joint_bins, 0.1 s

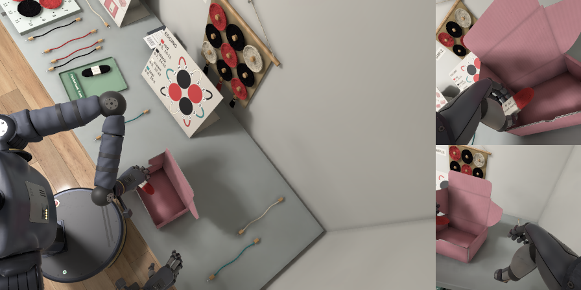R joints -17 50 18 126 75 -50 7, 448 -277 961, 21 49 -85, 93 18 33, 80, tips 16 0 124, 21 94 125, 4 95 126, -13 95 122, -27 92 108. L joints 92 9 -112 121 50 -109 140, 432 39 926, 17 10 -98, -88 -44 -20, 31, tips 15 -23 124, 21 -70 125, 4 -69 125, -13 -67 121, -28 -67 109. Torso joints 702. Camera 451 -253 2169, 25 28 -93, 94 -29 17

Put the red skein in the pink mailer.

129 130 129 130 128 126 132 212 128 128 128 128 128 128 128 128 128 128 128 128 128 128 128 132 125 130 115 127 143 112 43 128 128 128 128 128 128 128 128 128 128 128 128 128 128 128 123
